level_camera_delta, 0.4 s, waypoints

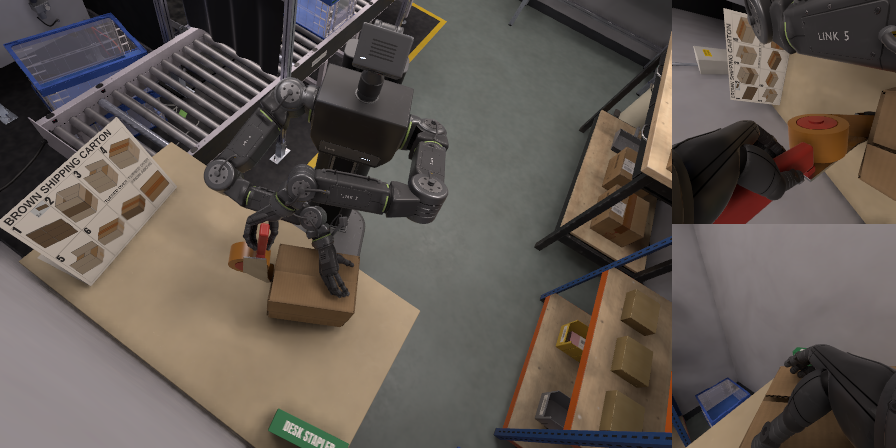R 213 985 363, 74 61 -30, -23 -19 -95, 81, tips 13 -10 103, 18 90 104, 3 89 105, -10 90 102, -24 88 86. L -35 850 384, 0 70 -72, 91 -30 -29, 14, tips 19 -26 104, 15 -55 106, 3 -50 105, -10 -45 100, -23 -47 91. Base. Camera 1972, 16 87 47, 98 -18 0

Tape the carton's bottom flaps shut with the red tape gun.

R500506499500499500500t486501498i500499500m500500500r499497500l498499500 L513496498500503498487t493462477i502528487m502510496r500500500l500500500 B500500500
